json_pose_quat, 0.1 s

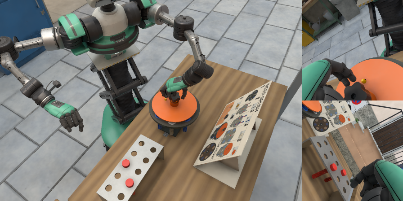R 475 -397 252, 48 -7 -87, 68 66 32, 27, tips 15 18 124, 15 76 125, 7 44 74, -10 40 66, -21 39 60. L 542 46 220, -1 0 -100, 78 63 0, 58, tips 19 -11 125, 23 -84 126, 5 -84 125, -10 -41 59, -22 -41 53. Base. Camera 1066 -374 966, -57 32 -76, 54 84 -5
{"right": {"position": [0.475, -0.397, 0.252], "rotation": [0.242, 0.406, 0.879, 0.069], "gripper": 0.027, "thumb": [0.015, 0.018, 0.124], "index": [0.015, 0.076, 0.125], "middle": [0.007, 0.044, 0.074], "ring": [-0.010, 0.040, 0.066], "little": [-0.021, 0.039, 0.060]}, "left": {"position": [0.542, 0.046, 0.220], "rotation": [0.003, -0.430, -0.903, 0.000], "gripper": 0.058, "thumb": [0.019, -0.011, 0.125], "index": [0.023, -0.084, 0.126], "middle": [0.005, -0.084, 0.125], "ring": [-0.010, -0.041, 0.059], "little": [-0.022, -0.041, 0.053]}, "base": [0.000, 0.000, 0.000]}

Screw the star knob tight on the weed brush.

{"right": {"middle": [0.007, 0.044, 0.073]}, "left": {"position": [0.541, 0.045, 0.220], "rotation": [0.004, -0.430, -0.903, 0.000], "gripper": 0.060, "thumb": [0.016, -0.009, 0.125], "index": [0.023, -0.083, 0.126], "middle": [0.006, -0.085, 0.125], "ring": [-0.010, -0.041, 0.063], "little": [-0.022, -0.040, 0.055]}}
